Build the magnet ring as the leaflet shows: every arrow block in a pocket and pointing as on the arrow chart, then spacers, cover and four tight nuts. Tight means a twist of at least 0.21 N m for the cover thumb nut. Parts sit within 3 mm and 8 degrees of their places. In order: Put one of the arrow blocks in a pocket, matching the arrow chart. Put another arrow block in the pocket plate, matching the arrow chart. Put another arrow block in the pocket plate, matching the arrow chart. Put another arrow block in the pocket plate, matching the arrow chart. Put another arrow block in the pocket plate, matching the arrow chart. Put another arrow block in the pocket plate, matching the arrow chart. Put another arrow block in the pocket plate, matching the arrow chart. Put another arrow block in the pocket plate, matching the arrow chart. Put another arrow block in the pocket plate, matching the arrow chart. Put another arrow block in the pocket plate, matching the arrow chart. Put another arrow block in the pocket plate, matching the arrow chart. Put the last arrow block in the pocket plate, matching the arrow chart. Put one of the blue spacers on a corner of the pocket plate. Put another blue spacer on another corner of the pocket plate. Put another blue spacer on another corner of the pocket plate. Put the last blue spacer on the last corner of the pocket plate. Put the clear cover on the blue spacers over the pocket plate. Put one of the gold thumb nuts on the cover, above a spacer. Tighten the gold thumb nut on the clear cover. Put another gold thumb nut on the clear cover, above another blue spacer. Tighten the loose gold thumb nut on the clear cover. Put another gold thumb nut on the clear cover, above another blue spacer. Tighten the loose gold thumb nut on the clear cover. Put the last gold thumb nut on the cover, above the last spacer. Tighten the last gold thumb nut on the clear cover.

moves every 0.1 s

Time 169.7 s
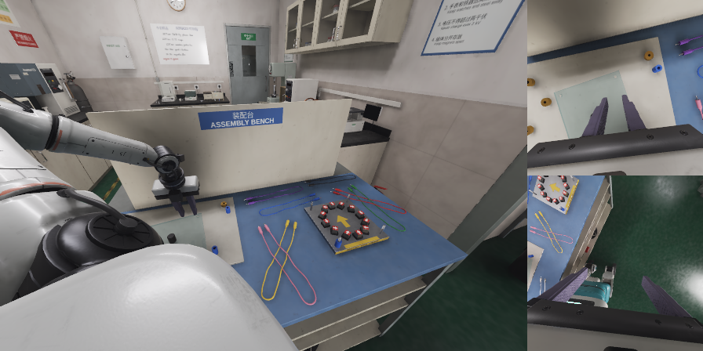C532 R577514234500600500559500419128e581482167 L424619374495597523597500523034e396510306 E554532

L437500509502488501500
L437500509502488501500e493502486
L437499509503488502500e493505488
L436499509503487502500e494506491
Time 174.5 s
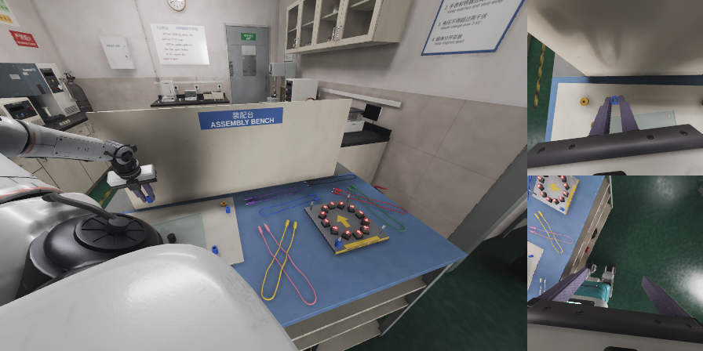C532 R577514234500600500559500419128e581481167 L382614389484593534591500541019e392514301 E554532

L564501505500517499500
L564500505500516499500e505499510
L564500505500516499500e504503511
L564501505500516500500e505505514
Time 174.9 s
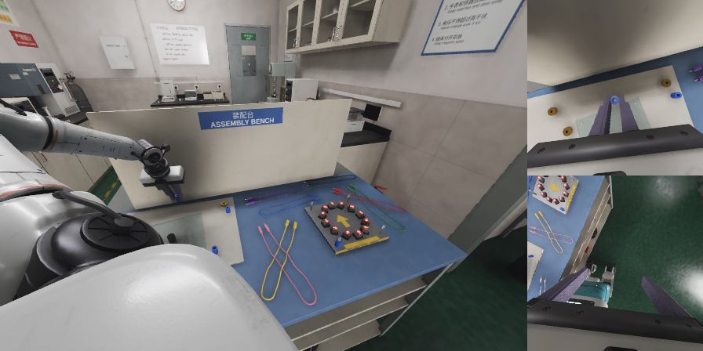C532 R577514234500600500559500419128e581481167 L414615392495593537599500514019e395513306 E554532

L564501505500516500500
L564500505500517499500
L563500504500517499500
L563500504500516499500
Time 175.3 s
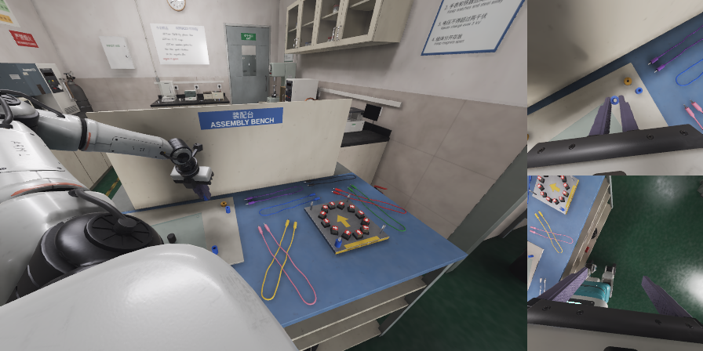C532 R577514234500600500559500419128e581481167 L442615394504593537599500489019e398516314 E554532

L564500504500516500500
L564500504500516500500
L563500504500516499500
L563500504500516499500
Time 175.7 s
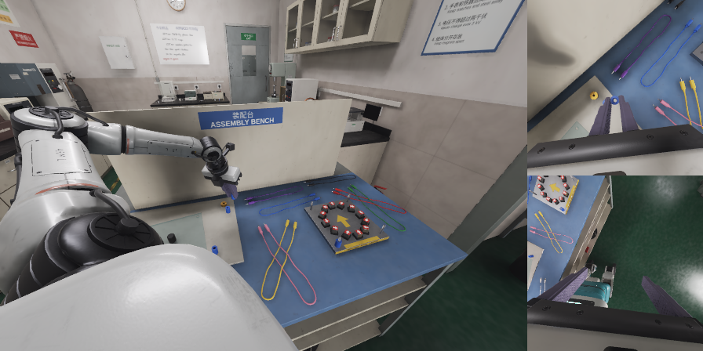C532 R577514234500600500559500419128e581481167 L470615396513593534594499465019e405526326 E554532

L563500504501516499500
L563500504501516500500
L563500504500516500500
L563500504500516499500
